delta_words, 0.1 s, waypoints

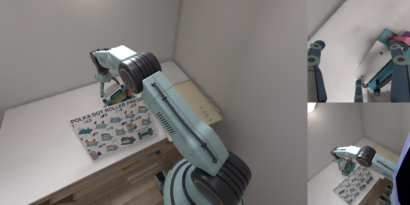R -325 590 565, -24 96 15, 77 28 -58, 142, tips 0 -91 141, 73 40 146, -71 40 148. Base. Head -26 54. Camera 732, 0 81 58, 100 0 0

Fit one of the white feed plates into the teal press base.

R down 3 tipaway 0 close 2t500500500i497500502m505499502 B500500500 E500498
